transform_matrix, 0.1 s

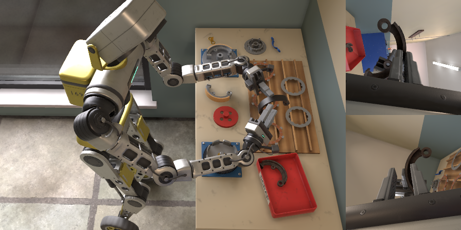R 588 97 210, 31 91 26, 51 8 -86, 27. L 576 166 207, 61 -77 20, -32 -1 95, 5. Base. Camera 483 -820 1435, -16 54 -82, 97 25 -2
right matrix: 0.804 0.507 0.310 0.588 -0.400 0.077 0.913 0.097 0.439 -0.859 0.265 0.210; gripper: 0.027
left matrix: 0.726 -0.319 0.610 0.576 0.640 -0.012 -0.768 0.166 0.252 0.948 0.196 0.207; gripper: 0.005
base: 0.000 0.000 0.000

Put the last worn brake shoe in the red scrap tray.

right matrix: 0.804 0.507 0.310 0.584 -0.400 0.077 0.913 0.108 0.440 -0.858 0.265 0.208
left matrix: 0.725 -0.320 0.610 0.576 0.640 -0.011 -0.768 0.166 0.252 0.947 0.196 0.208; gripper: 0.000
